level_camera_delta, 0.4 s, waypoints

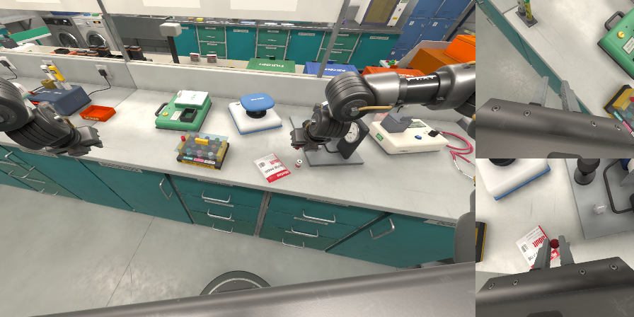R 229 441 451, -2 86 51, 100 0 4, 17. L -494 403 404, -26 80 54, 90 0 43, 26. Base. Camera 579, 0 76 65, 100 0 0

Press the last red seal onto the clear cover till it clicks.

R340500526500469501492 L500500500
